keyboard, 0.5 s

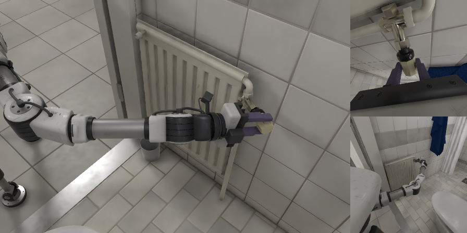R 223 582 490, 95 21 24, 20 -98 8, 37. Camera 1179, 0 75 66, 100 0 0

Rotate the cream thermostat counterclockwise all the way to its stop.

> d1 r1 w1 i6 l17 x5
